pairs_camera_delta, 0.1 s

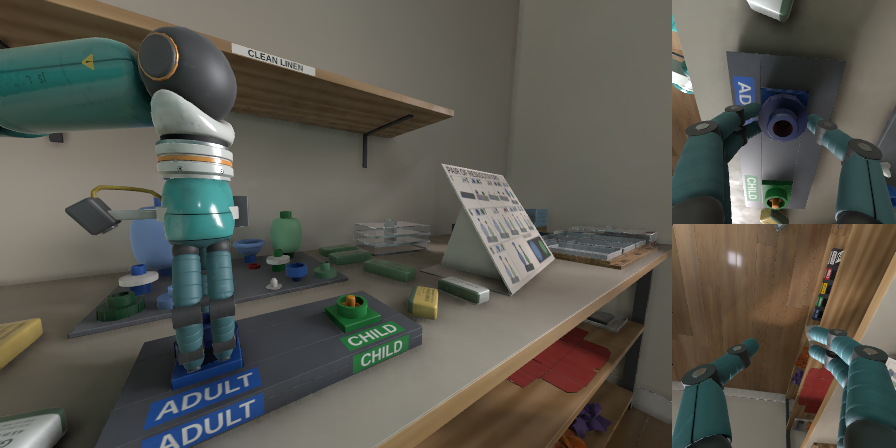R 413 40 153, 0 99 11, -67 -8 74, 56, tips 0 -37 146, 12 36 147, -12 36 147. L -128 105 225, 0 99 11, -50 -9 86, 48, tips 0 33 146, 12 -32 147, -12 -32 147. Base. Camera 184, 0 -99 -11

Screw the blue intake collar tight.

R: position x=+0 y=+0 z=+0 grip=+1 thumb thumb_x=+0 thumb_y=+0 thumb_z=+0 index index_x=+0 index_y=+0 index_z=+0 middle middle_x=+0 middle_y=+0 middle_z=+0 | L: position x=+1 y=+0 z=+0 rotation rx=+0.0 ry=+25.8 rz=+2.8 grip=-17 thumb thumb_x=+0 thumb_y=-14 thumb_z=-4 index index_x=+0 index_y=+11 index_z=-3 middle middle_x=+0 middle_y=+10 middle_z=-3 | base forward=+0 left=+0 turn_left=+0.0
